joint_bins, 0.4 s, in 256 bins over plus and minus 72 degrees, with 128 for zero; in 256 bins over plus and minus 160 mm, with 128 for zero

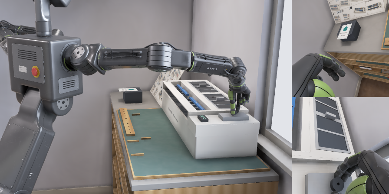R joints -39 99 21 52 138 -57 -58, 416 -681 198, -1 -1 -100, 98 19 -1, 24, tips 15 28 124, 24 68 126, 6 68 125, -10 40 66, -22 39 59. L joints 123 71 -119 136 65 -69 69, 410 249 249, 1 1 -100, -100 1 -1, 47, tips 15 -16 125, 24 -78 126, 6 -78 126, -10 -40 66, -21 -39 59. Torso joints 450. Base. Camera -948 -1238 639, 78 57 -26, 59 -80 1

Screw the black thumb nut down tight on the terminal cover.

162 116 114 145 88 136 169 16 130 140 123 128 119 126 128 119 125 128 128 125 129 128 126 128 128 128 128 128 128 128 126 128 128 128 128 128 128 128 128 128 128 128 128 128 128 128 128 128 128 128
